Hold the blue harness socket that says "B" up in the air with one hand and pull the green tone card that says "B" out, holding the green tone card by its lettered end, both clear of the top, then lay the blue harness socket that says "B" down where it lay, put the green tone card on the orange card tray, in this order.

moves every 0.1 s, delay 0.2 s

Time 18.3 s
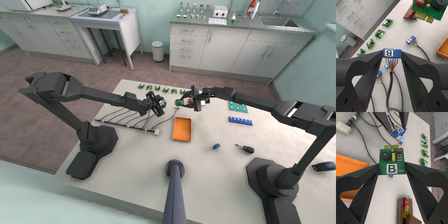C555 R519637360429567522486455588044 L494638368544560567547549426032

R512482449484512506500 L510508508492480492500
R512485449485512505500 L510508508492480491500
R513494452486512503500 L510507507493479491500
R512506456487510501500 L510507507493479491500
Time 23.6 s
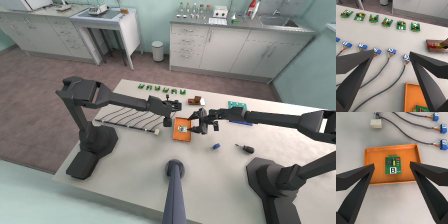C555 R527649329435575513510492599064 L499637365501563578600504495064

R507461498503500508500
hold
hold
R501483500
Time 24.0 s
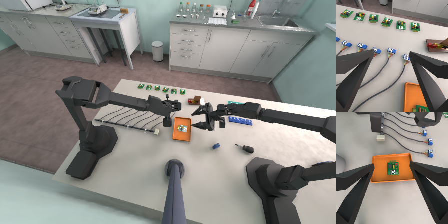C555 R531635329428568513510492599064 L499637365501563578600504495064

hold
hold
hold
hold
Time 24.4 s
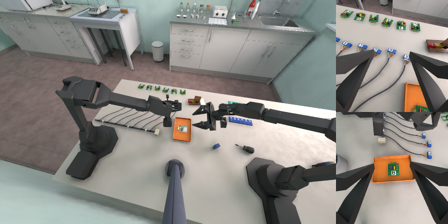C555 R532634328427567513511492599064 L499636365501563578600504495064

hold
hold
hold
hold
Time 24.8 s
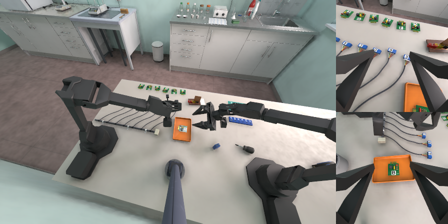C555 R532634328427567513511492599064 L499636365501563578600504495064

hold
hold
hold
hold
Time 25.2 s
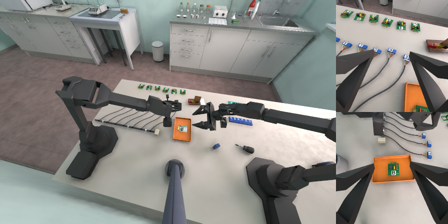C555 R532634328427567513511492599064 L499636365501563578600504495064

done
